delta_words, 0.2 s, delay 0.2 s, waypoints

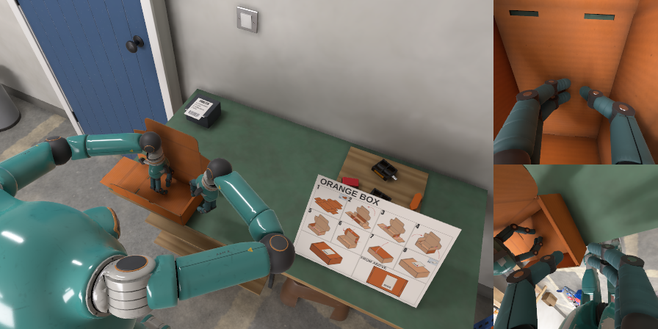R -154 1038 659, -36 92 15, 57 35 -74, 36, tips 0 -27 145, 12 26 146, -12 26 146. L -301 1141 784, 6 99 -8, 47 5 88, 13, tips 0 14 145, 12 -15 146, -12 -15 147. Base. Camera 1161, 1 79 62, 100 -1 0

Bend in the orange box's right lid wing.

R right 27 up 9 near 3 tipnear 5 cw 16 tipleft 9 close 1t500500500i500500500m500499500 L left 3 down 8 tipaway 0 open 4t500504502i500500501m500500500 B500500500
